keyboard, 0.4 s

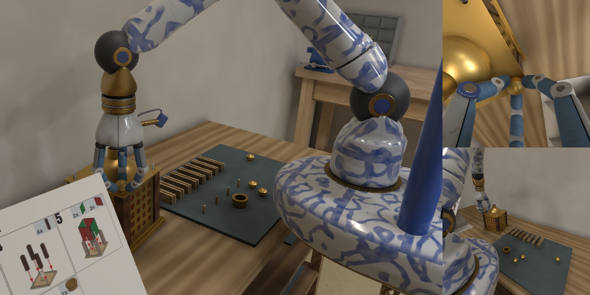R -171 376 684, 0 100 0, 16 0 -99, 18, tips 0 -18 147, 15 8 146, -14 9 146. Base. Camera 542, 2 39 92, 100 -6 0

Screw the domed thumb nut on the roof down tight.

> e51 x15 middle 0 -1 0
